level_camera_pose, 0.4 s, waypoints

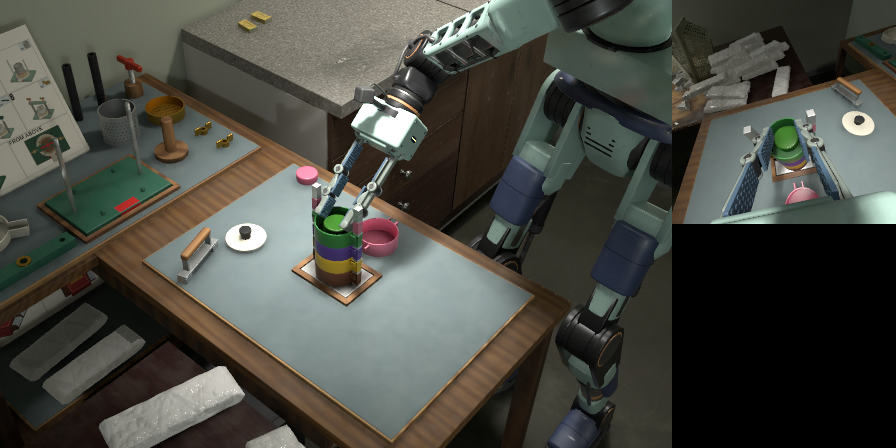R 6 809 970, -52 63 -58, -74 0 67, 38. Base. Camera 955, 0 65 76, 100 0 0
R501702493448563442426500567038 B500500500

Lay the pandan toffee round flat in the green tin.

R501703493448563442426500567041
